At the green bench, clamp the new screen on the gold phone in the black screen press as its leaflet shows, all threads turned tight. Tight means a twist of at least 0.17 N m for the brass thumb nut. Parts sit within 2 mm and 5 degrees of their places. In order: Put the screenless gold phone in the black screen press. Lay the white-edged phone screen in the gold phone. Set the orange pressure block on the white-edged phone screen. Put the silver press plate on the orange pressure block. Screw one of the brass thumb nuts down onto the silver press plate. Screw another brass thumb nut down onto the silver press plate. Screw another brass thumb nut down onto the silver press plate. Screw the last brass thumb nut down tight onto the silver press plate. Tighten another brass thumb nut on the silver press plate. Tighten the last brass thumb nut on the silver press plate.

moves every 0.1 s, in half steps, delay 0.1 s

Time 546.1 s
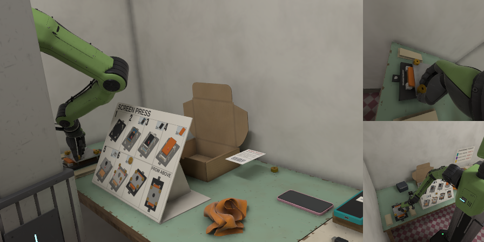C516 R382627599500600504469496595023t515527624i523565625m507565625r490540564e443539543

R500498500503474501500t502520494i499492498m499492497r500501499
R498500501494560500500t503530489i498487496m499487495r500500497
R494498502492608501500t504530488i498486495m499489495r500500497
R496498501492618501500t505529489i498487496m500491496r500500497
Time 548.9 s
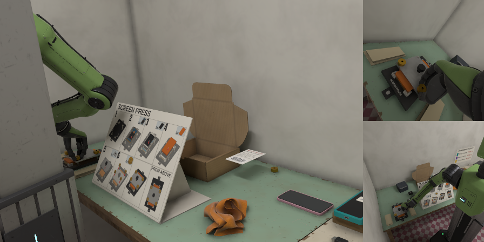C516 R382627599499600499557502582017t513531624i523563625m506561624r490540563e430556538

R497498503506620492500t506517495i499491498m500494498r500500497
R494498502509612488500t506515495i499492498m500495498r500501497
R494498502507572491500t506514496i499493498m500495498
R496498501502530495500t506512497i499494498m500496498r500501498
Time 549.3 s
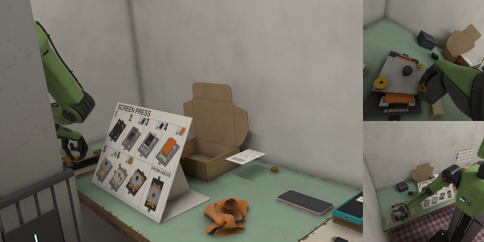C516 R381627599504600502598495517017t513531623i524564625m506563624r490541559e408565542

Rt506509498i499493498r500501498
hold
R499498504501494502500t504507499i499494499m500496499
R501498504496456508500t501503500i500498500m500499500
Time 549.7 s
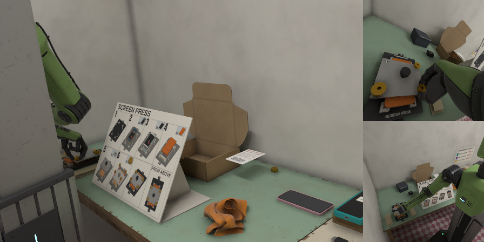C516 R381627599505600502599494513018t515531624i524564626m506563624r490542556e405566543

R503500503493412511500t499500500i500501500m500501500r500499501
R503500503493388509500t499498500i500502500m500502500
R502500499495382504500i500503500m500502500r500500501
R501500497500382500500t499500499
